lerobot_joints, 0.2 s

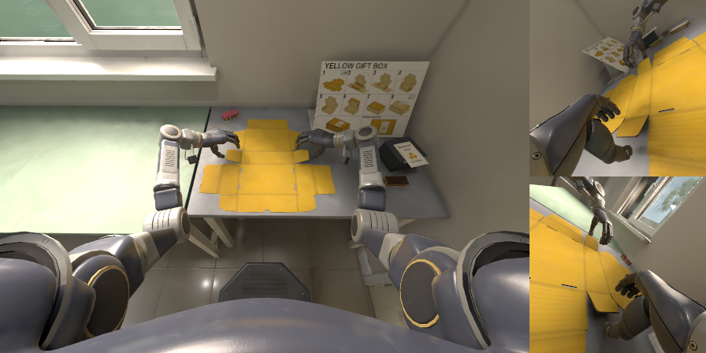R joints 22 38 -12 52 66 -76 -82, 606 -173 36, 18 33 -93, 44 82 37, 62, tips 15 8 124, 21 85 126, 4 86 125, -12 86 122, -26 84 111. L joints 13 37 -1 52 59 -77 -83, 609 147 36, 17 -33 -93, -43 82 -37, 62, tips 15 -9 124, 21 -85 126, 4 -86 125, -12 -86 122, -26 -85 110. Torso joints 578. Base. Head 0 58. Camera 103 0 645, 53 0 -85, 0 -100 0
{"right_j1.pos": 22.0, "right_j2.pos": 38.3, "right_j3.pos": -12.1, "right_j4.pos": 51.7, "right_j5.pos": 65.6, "right_j6.pos": -76.2, "right_j7.pos": -82.4, "right_grip.pos": 65, "right_thumb_x.pos": 15.3, "right_thumb_y.pos": 8.5, "right_thumb_z.pos": 124.3, "right_index_x.pos": 21.0, "right_index_y.pos": 85.3, "right_index_z.pos": 125.7, "right_middle_x.pos": 4.1, "right_middle_y.pos": 85.5, "right_middle_z.pos": 125.4, "right_ring_x.pos": -12.4, "right_ring_y.pos": 86.3, "right_ring_z.pos": 121.7, "right_little_x.pos": -26.4, "right_little_y.pos": 83.9, "right_little_z.pos": 110.6, "left_j1.pos": 13.4, "left_j2.pos": 37.4, "left_j3.pos": -0.6, "left_j4.pos": 52.4, "left_j5.pos": 58.5, "left_j6.pos": -77.2, "left_j7.pos": -82.5, "left_grip.pos": 64, "left_thumb_x.pos": 15.1, "left_thumb_y.pos": -8.7, "left_thumb_z.pos": 124.3, "left_index_x.pos": 21.0, "left_index_y.pos": -85.3, "left_index_z.pos": 125.7, "left_middle_x.pos": 4.1, "left_middle_y.pos": -85.7, "left_middle_z.pos": 125.4, "left_ring_x.pos": -12.4, "left_ring_y.pos": -85.8, "left_ring_z.pos": 121.6, "left_little_x.pos": -26.3, "left_little_y.pos": -84.8, "left_little_z.pos": 110.4, "t1.pos": 578.5, "forward.pos": 0.0, "left.pos": 0.0, "turn_left.pos": 0.0, "pan.pos": -0.1, "tilt.pos": 58.1}

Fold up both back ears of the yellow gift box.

{"right_j1.pos": 21.0, "right_j2.pos": 37.3, "right_j3.pos": -12.2, "right_j4.pos": 52.5, "right_j5.pos": 65.5, "right_j6.pos": -74.9, "right_j7.pos": -82.4, "right_grip.pos": 65, "right_thumb_x.pos": 15.4, "right_thumb_y.pos": 9.0, "right_thumb_z.pos": 124.3, "right_index_x.pos": 20.9, "right_index_y.pos": 85.5, "right_index_z.pos": 125.7, "right_middle_x.pos": 4.0, "right_middle_y.pos": 85.4, "right_middle_z.pos": 125.4, "right_ring_x.pos": -12.5, "right_ring_y.pos": 86.1, "right_ring_z.pos": 121.7, "right_little_x.pos": -27.3, "right_little_y.pos": 87.6, "right_little_z.pos": 108.9, "left_j1.pos": 12.7, "left_j2.pos": 36.6, "left_j3.pos": -0.7, "left_j4.pos": 53.2, "left_j5.pos": 58.5, "left_j6.pos": -76.5, "left_j7.pos": -82.1, "left_grip.pos": 64, "left_thumb_x.pos": 14.8, "left_thumb_y.pos": -8.4, "left_thumb_z.pos": 124.3, "left_index_x.pos": 21.0, "left_index_y.pos": -85.5, "left_index_z.pos": 125.7, "left_middle_x.pos": 4.1, "left_middle_y.pos": -85.5, "left_middle_z.pos": 125.4, "left_ring_x.pos": -12.5, "left_ring_y.pos": -86.3, "left_ring_z.pos": 121.6, "left_little_x.pos": -27.3, "left_little_y.pos": -84.8, "left_little_z.pos": 110.4, "t1.pos": 578.5, "forward.pos": -0.1, "left.pos": -0.2, "turn_left.pos": 0.0, "pan.pos": 0.0, "tilt.pos": 58.1}
